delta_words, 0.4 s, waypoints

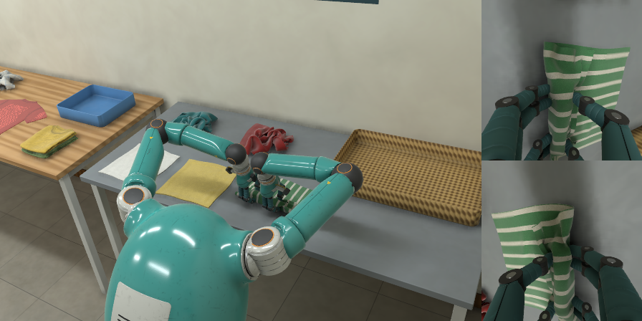R 23 1126 1360, 19 95 25, -57 31 -76, 18, tips 0 -17 145, 12 17 146, -12 19 147. L -59 1124 1423, 19 95 25, 57 -32 76, 29, tips 0 23 145, 12 -24 147, -12 -22 146. Base. Camera 1153, -5 56 82, 100 10 0

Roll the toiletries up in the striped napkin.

R away 1 close 15t500507498i500496499m500492498 L down 1 tipaway 0 close 15t500492498i500507499m500505499 B500500500
